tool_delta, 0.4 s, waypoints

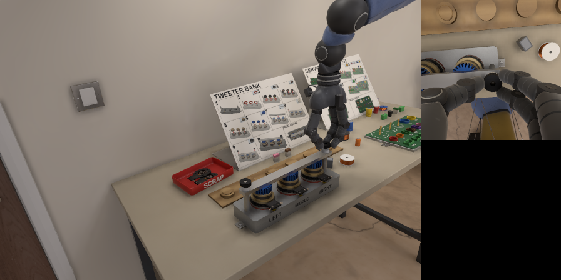R 308 379 766, 0 100 0, 92 0 40, 19, tips 0 -21 176, 15 21 178, -15 20 178. Base. Camera 1382, -4 40 92, 99 11 0

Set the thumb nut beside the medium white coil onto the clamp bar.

R502500501500500588485t500509497i500492498m500492498
